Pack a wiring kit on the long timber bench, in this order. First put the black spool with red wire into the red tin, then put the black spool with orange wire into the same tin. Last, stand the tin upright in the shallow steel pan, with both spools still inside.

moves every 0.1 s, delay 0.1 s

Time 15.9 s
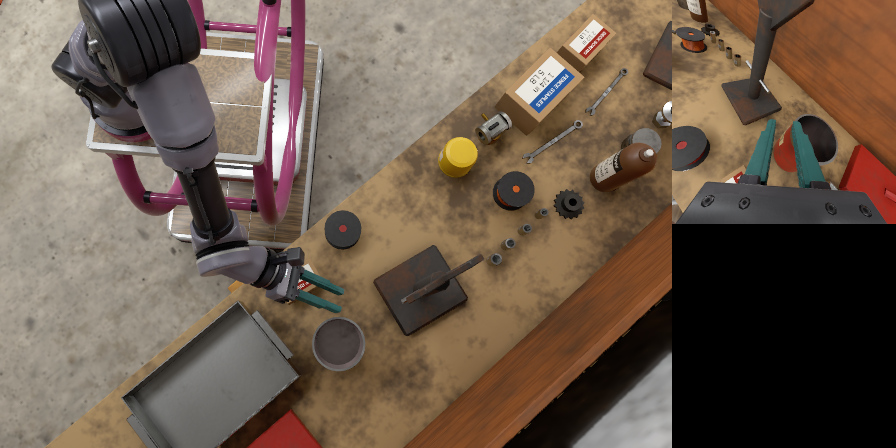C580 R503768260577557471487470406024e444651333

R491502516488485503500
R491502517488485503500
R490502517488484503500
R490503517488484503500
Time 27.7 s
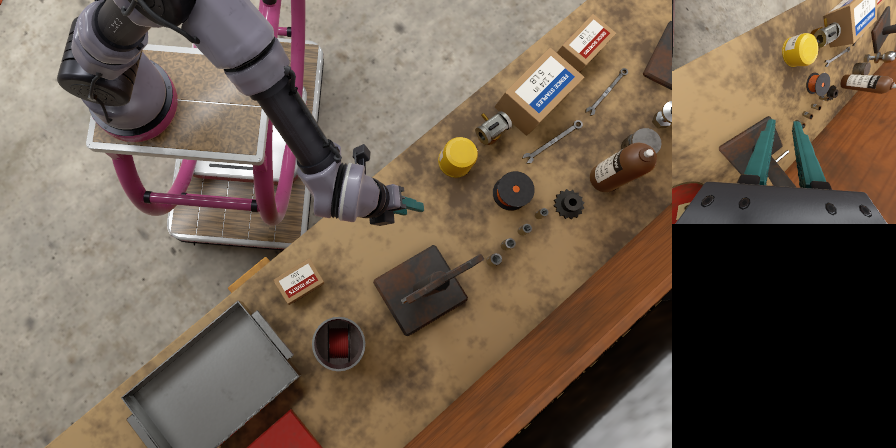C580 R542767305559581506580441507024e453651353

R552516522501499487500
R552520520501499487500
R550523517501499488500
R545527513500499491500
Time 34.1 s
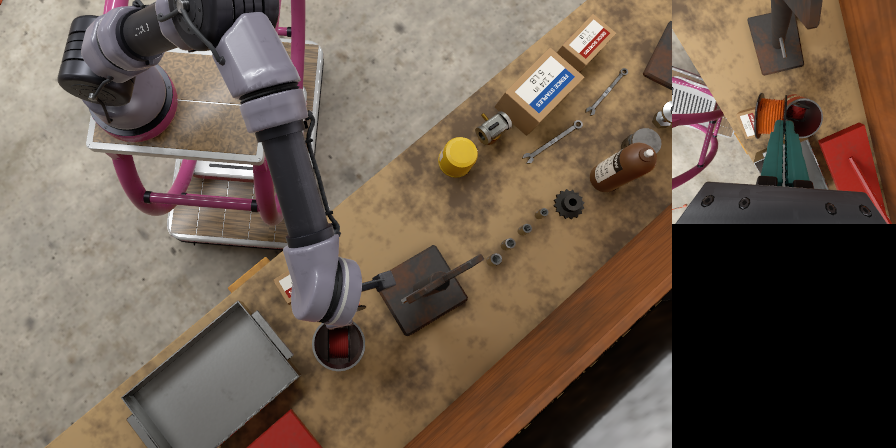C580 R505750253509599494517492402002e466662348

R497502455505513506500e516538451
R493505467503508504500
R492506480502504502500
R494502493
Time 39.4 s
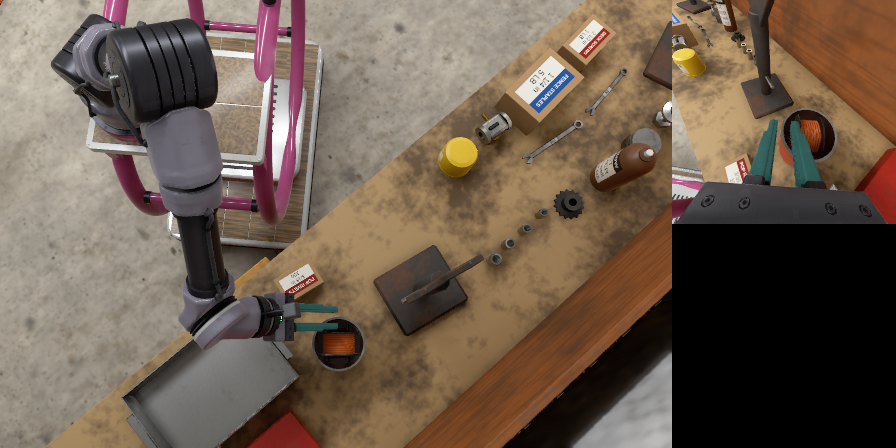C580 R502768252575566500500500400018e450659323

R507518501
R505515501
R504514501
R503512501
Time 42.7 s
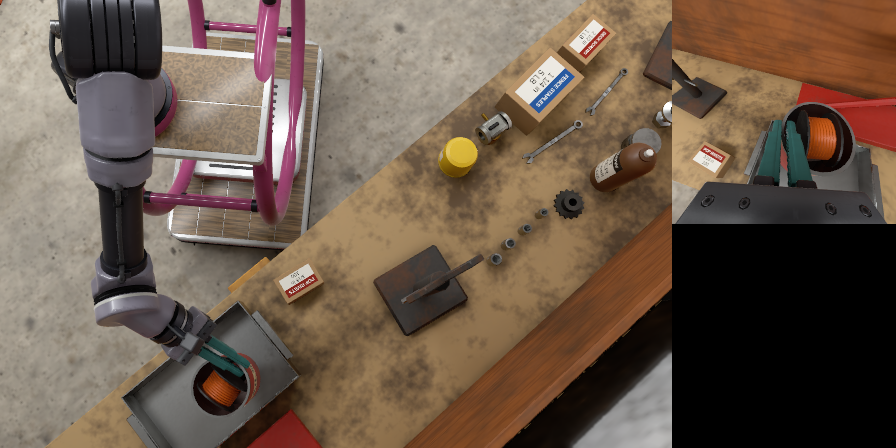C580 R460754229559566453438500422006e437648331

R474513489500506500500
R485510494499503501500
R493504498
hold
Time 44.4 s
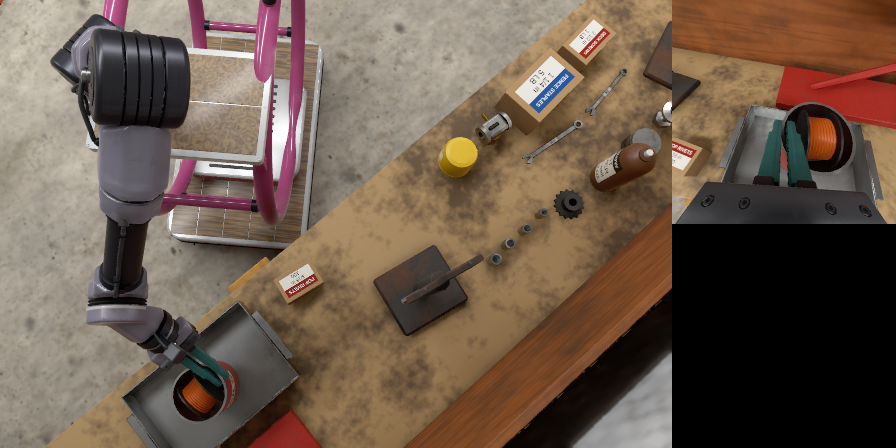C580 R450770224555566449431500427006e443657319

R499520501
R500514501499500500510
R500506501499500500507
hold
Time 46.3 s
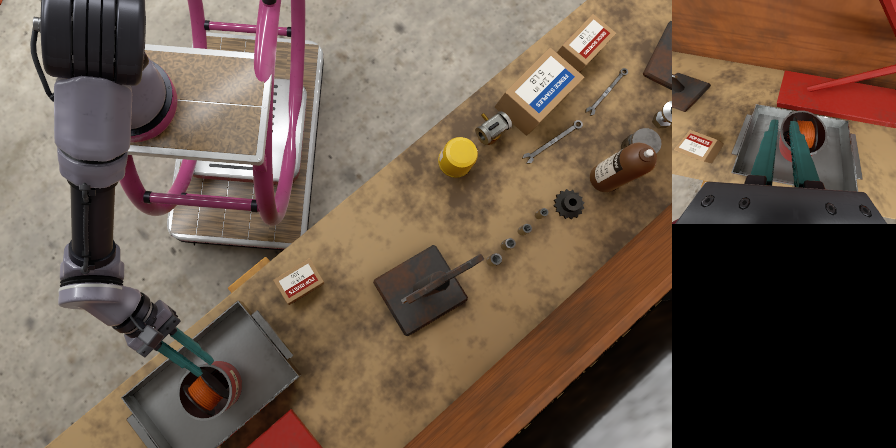C580 R443754231555566448431500427031e431645331

R491480509
R496490505
hold
R501499501
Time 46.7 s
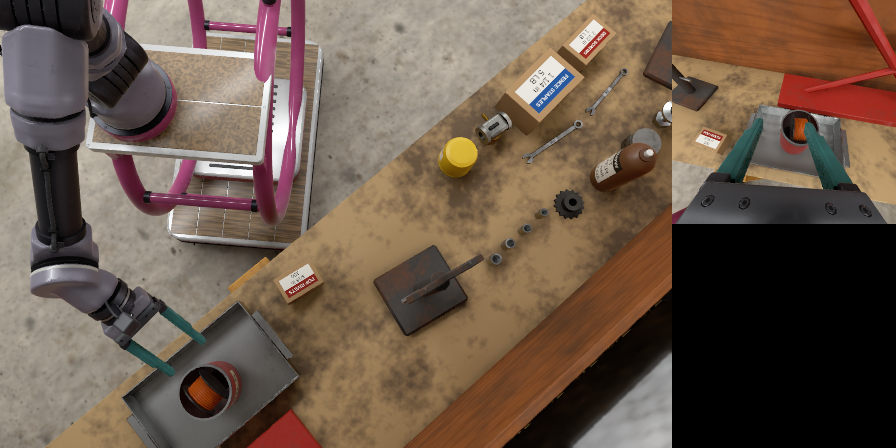C580 R439745235555566449431501428060e421640340

hold
hold
hold
hold
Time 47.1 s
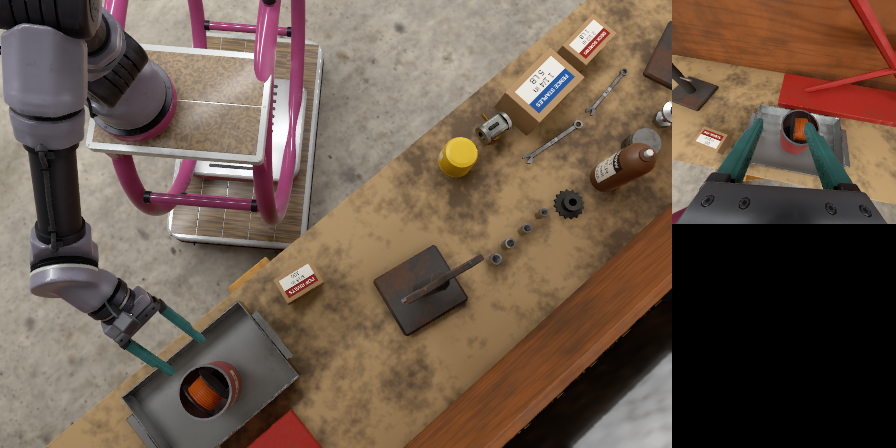C580 R439745235555566449431501428060e421640340

hold
hold
hold
hold
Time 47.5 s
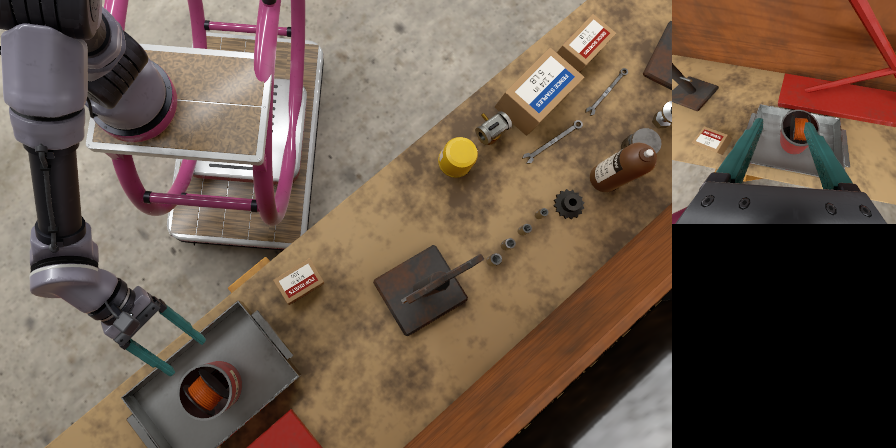C580 R439745235555566449431501428060e421640340

done
